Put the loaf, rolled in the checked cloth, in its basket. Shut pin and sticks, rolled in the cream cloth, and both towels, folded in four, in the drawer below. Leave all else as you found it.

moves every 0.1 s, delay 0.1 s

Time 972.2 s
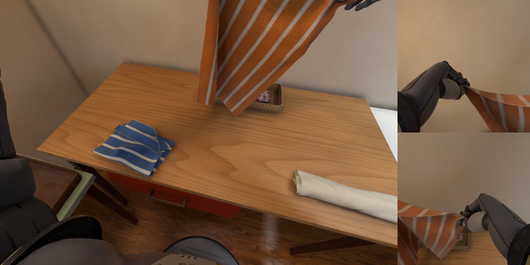C552 R581529363453574548549477584000t515542624i523551626m504547624r487547621l473549609e621555267 L511493384514575565483566427000t514458625i522448626m503450626r487453622l472451609e430503310 E515552

R502487503504500489500 L493506503498504500500
R501487503504500488500 L494506503499504500500
R500487503504499488500 L494506502498503500500
R500487503503498488500 L494507502498503501500
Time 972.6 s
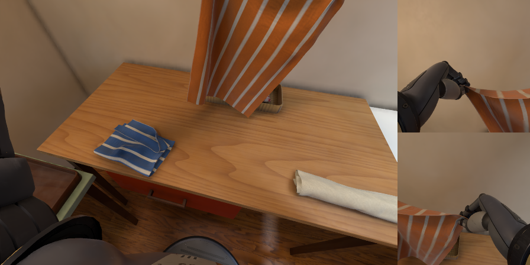C552 R582524364466579552543464583000t515542624i523551626m504547624r487547621l473549609e620550268 L509496386518576562479564427000t514458625i522448626m503450626r487453622l472451609e425506310 E515552

R500488502502498488500 L495507503498503501500
R500487502502498488500 L495507503498503501500
R500487503502497488500 L495507502498503500500
R500487503502497488500 L495508502498504500500
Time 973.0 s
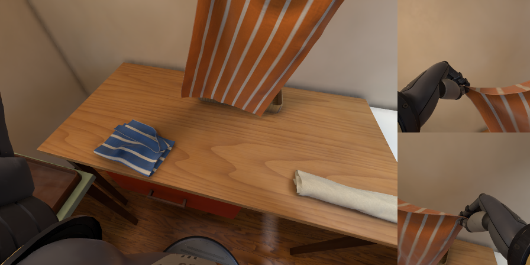C553 R582519366479582553533455583000t515543624i523551626m503547624r487547621l473549609e619546270 L507499387519579559475562426000t514458625i522448626m503450626r487453622l472451609e423508311 E515552

R500488502502497489500 L495509502498503501500
R500487502502497489500 L495508503499503501500
R499487502502497488500 L496508502499503501500
R499487502502498488500 L496508502498503501500
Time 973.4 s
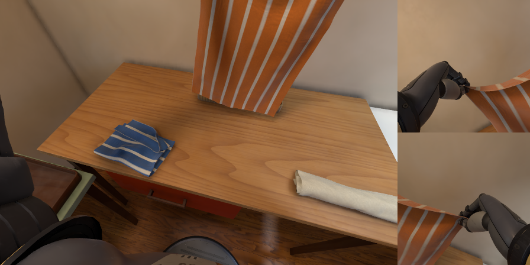C552 R583513367490583555521448583000t514543624i523551626m503547624r487547621l473549609e617542271 L505503388521580556470560426000t514458625i522448626m503450626r487453622l472451609e420511312 E515552

R499488501502498489500 L496508501498503500500
R499489501502498490500 L496508501498503500500
R500492501502498492500 L497507501
R500494501501498494500 L498504501499501501500
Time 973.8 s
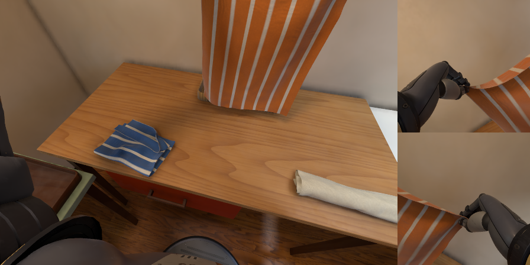C552 R583509368502582557510443582000t514543624i523551626m503548624r487547621l473549609e615538272 L503506388523582553467558425000t514458625i522448626m503450626r487453622l472451609e417514312 E515552

R500497500
L500501500500501500500
hold
hold
